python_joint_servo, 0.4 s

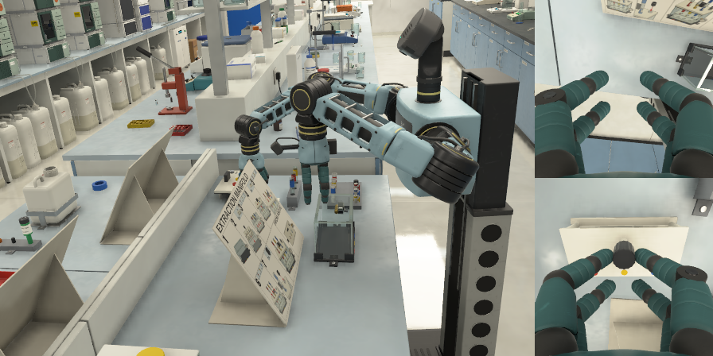R joints 102 31 -113 75 -76 77 43, 562 -180 104, 0 0 -100, -100 3 0, 19, tips 19 -17 131, 19 18 132, -19 16 131, -19 -17 131. L joints 137 73 -107 111 -67 111 -50, 382 333 317, 0 0 -100, 0 -100 0, 30, tips 19 23 131, 19 -23 131, -19 -23 131, -19 23 131. Torso joints 640. Base. Camera 428 1367 798, 5 -92 -39, -100 -2 -7
right.servo_j([1.775, 0.534, -1.964, 1.310, -1.326, 1.343, 0.748])
right.gripper.move(0.019)
right.move_thumb(0.019, -0.017, 0.131)
right.move_index(0.019, 0.018, 0.132)
right.move_middle(-0.019, 0.016, 0.131)
right.move_ring(-0.019, -0.017, 0.131)
left.servo_j([2.386, 1.280, -1.866, 1.934, -1.173, 1.941, -0.874])
left.gripper.move(0.030)
left.move_thumb(0.019, 0.023, 0.131)
left.move_index(0.019, -0.023, 0.131)
left.move_middle(-0.019, -0.023, 0.131)
left.move_ring(-0.019, 0.023, 0.131)
torso.move(0.640)
base.move(0.000, 0.000, 0.000)

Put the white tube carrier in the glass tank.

right.gripper.move(0.002)
right.move_thumb(0.019, -0.002, 0.125)
right.move_index(0.019, -0.004, 0.122)
right.move_middle(-0.019, -0.003, 0.123)
right.move_ring(-0.019, 0.002, 0.123)
